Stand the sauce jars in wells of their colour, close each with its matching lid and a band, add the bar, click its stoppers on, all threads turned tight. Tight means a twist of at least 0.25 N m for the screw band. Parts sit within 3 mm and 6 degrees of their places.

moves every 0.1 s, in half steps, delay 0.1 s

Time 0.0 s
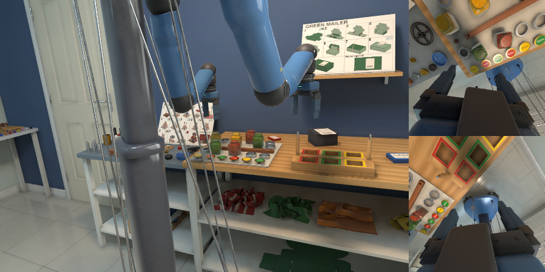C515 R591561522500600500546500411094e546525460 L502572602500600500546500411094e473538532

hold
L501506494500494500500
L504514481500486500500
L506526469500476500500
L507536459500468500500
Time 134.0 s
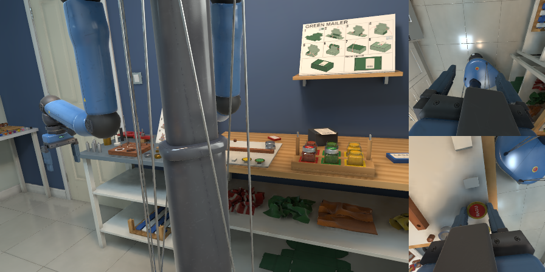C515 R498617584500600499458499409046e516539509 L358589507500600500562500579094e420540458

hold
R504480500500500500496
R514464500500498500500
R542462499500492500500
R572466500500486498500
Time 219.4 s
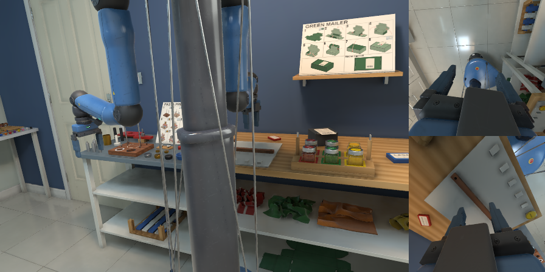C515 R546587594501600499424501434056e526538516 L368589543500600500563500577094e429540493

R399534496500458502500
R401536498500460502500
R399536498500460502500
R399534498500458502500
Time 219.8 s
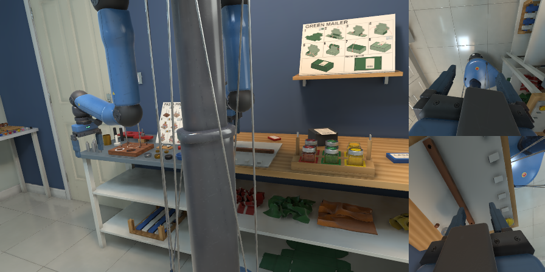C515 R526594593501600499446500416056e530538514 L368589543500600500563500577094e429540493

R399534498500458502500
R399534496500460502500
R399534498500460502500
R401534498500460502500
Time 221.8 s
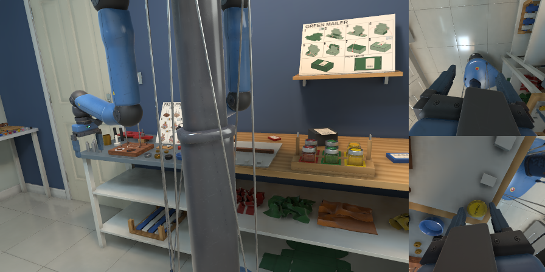C515 R483617591500600499509499400056e530540530 L368589543500600500563500577094e429540493

hold
R500500500500500500487
hold
hold
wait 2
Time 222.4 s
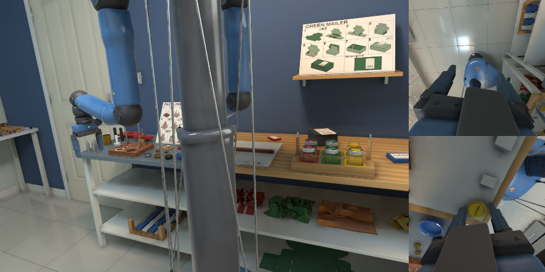C515 R483617591500600499509499400046e530540530 L368589543500600500563500577094e429540493

hold
hold
R500498500500500500496
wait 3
R504482502
R512462503
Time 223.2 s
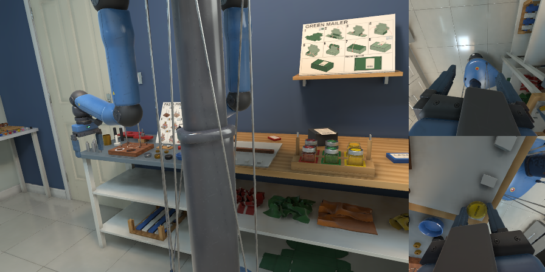C515 R483616591500600499509499400046e530540530 L368589543500600500563500577094e429540493

R539452507500498500500
R566450514500496500500
R581450519500496498500
R589448522500496498500
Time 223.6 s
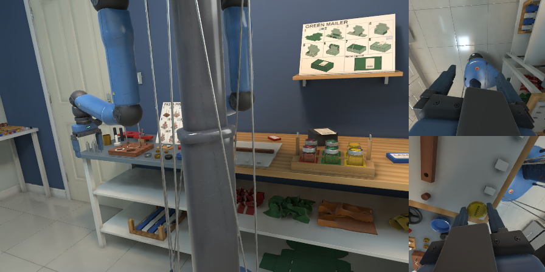C515 R493606594499600500511500401046e532539526 L368589543500600500563500577094e429540493

R589448522500496498500
R591452520500496498500
R594456515500496498500
R598460509500496498500
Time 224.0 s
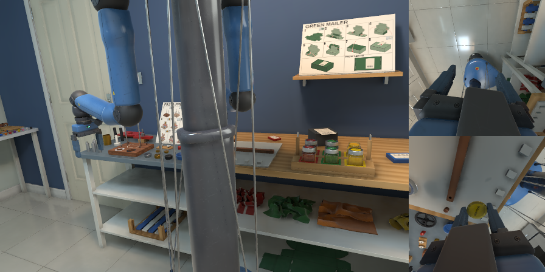C515 R516593599499600499514500401046e531539521 L368589543500600500563500577094e429540493

R601466502502496498500
R602472496502496498500
R604480490500496498500
R603486484498496498500
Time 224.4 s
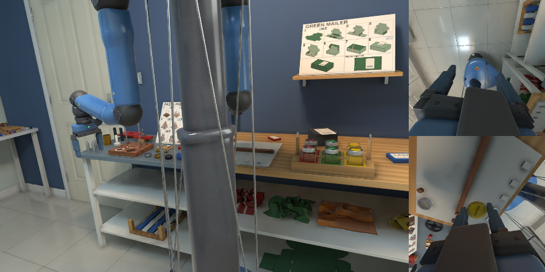C515 R535587598499600500517500401046e529539519 L368589543500600500563500577094e429540493

R604492480500494498500
R604498476
R603500472500496498500
R603502468498496498500
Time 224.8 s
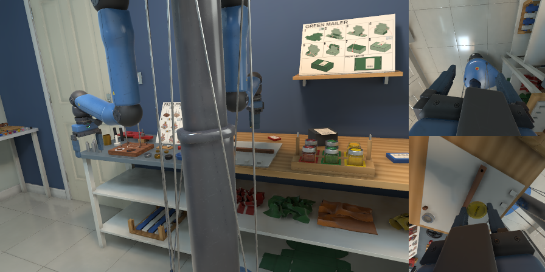C515 R561586593499600500520501402046e525539522 L368589543500600500563500577094e429540493

R603502466498496498500
R600502464500496498500
R598504462500496498500
R598506458498496498500
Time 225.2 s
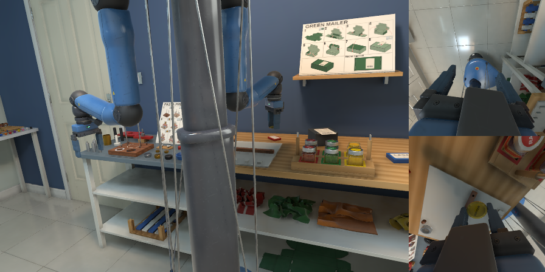C515 R580586586499600500523501403046e526539527 L368589543500600500563500577094e429540493

R598506456500496498500
R597508452500496498500
R595508451498496498500
R595508449498496498500
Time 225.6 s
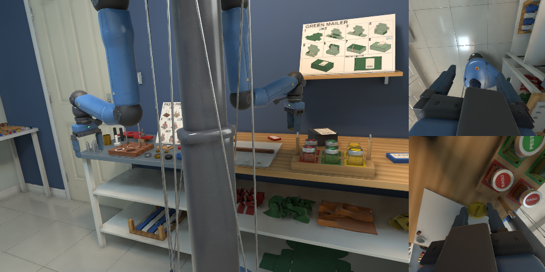C515 R604588574499600500526500404046e536539535 L368589543500600500563500577094e429540493

R592510447500496498500
R590510445500496500500
R592510445500496500500
R592510445500496498500
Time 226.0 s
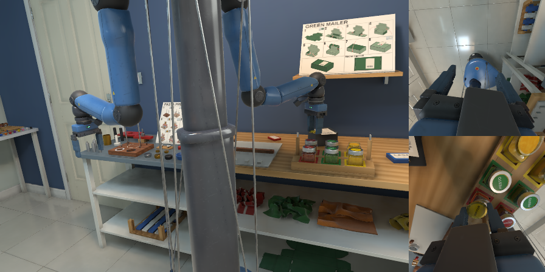C515 R621590564499600500529501404046e545538537 L368589543500600500563500577094e429540493

R590510443498496498500
R588510443498496498500
R588508447500496498500
R581506452500496500500
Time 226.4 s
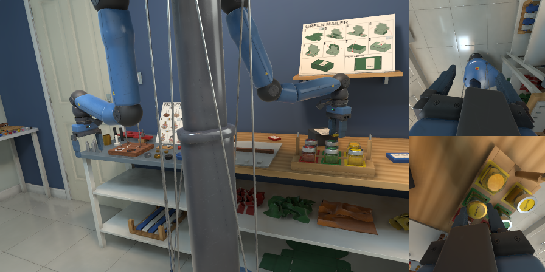C515 R644593550499600500532500405046e565532537 L368589543500600500563500577094e429540493

R558504463500496500500
R536504478
R519502490
R509498495
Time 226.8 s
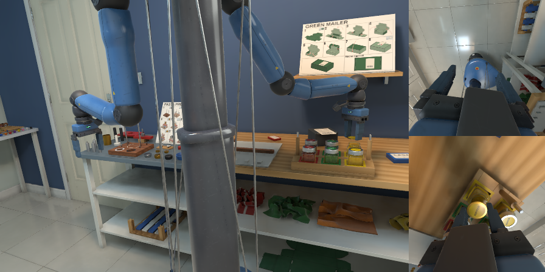C515 R653594544499600500534500406046e574528536 L368588543500600500563500577094e429540493

R504500498
hold
hold
hold
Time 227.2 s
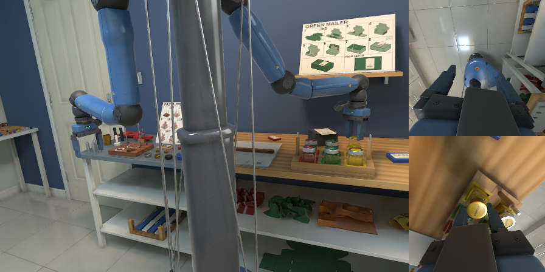C515 R654594544500600500534500406046e575527536 L368589543500600500563500577094e429540493

R500498500
hold
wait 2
R500512498
R500522498500500498500
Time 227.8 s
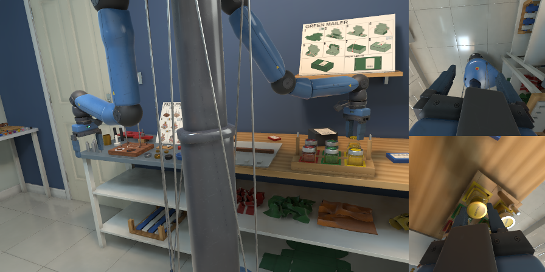C515 R654593544499600500534500406046e575527536 L368589543500600500563500577094e429540493

R500524500
R500522500
R500512500
hold
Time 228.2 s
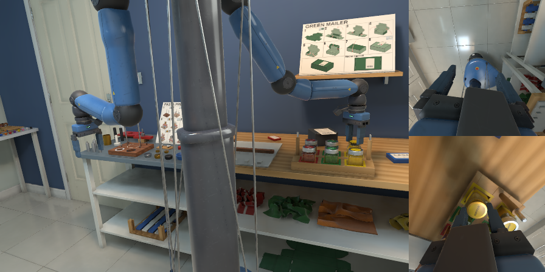C515 R654599544500600500534500406046e575527536 L368589543500600500563500577094e429540493

hold
R500500500500500500510
R500500500500500500509
hold
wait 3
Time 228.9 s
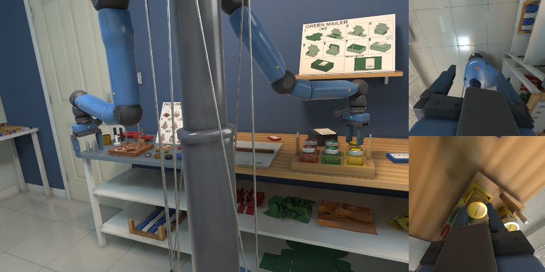C515 R654599544500600500534500406046e575527536 L368589543500600500563500577094e429540493

hold
hold
R498490500
R495474505500498500500
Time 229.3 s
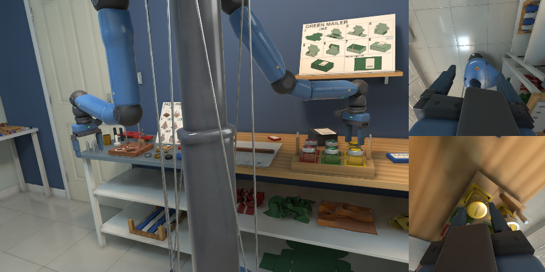C515 R654599544500600500534500406055e575527536 L368589543500600500563500577094e429540493

R478470519500492500506
R454478538500486500500
R432484552500482502500
R421488562500478502500
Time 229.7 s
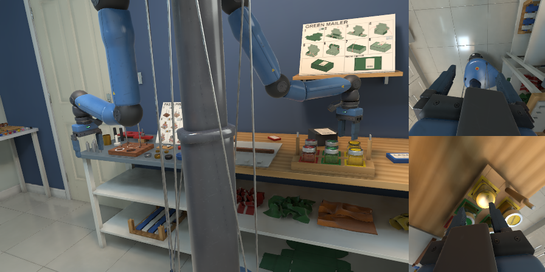C515 R647593549500600500541500409055e569530537 L368588543500600500563500577094e429540493

R417490566500476500500
R415492568500476500500
R415494568500478502500
R417496566500478502500
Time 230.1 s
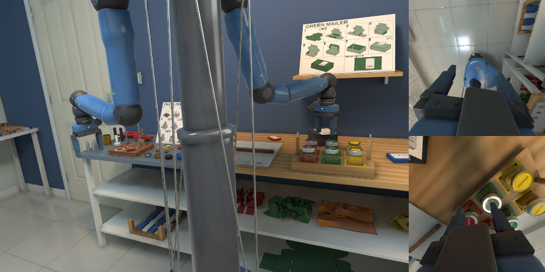C515 R625591566500600499558499419061e551537539 L368589543500600500563500577094e429540493

R417498566500476500500
R415500566500476500500
R415500568500476502500
R417500568502476502500
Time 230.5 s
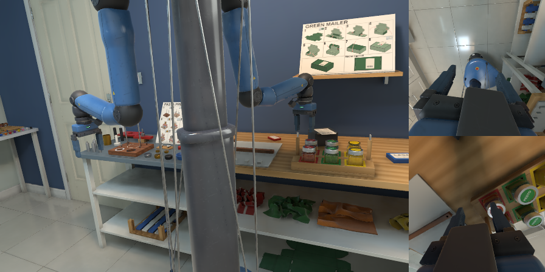C515 R609591579501600499571499429061e542538538 L368589543500600500563500577094e429540493

R417502568502478502500
R417506566500478502500
R417508568500476502500
R417512568500476502500
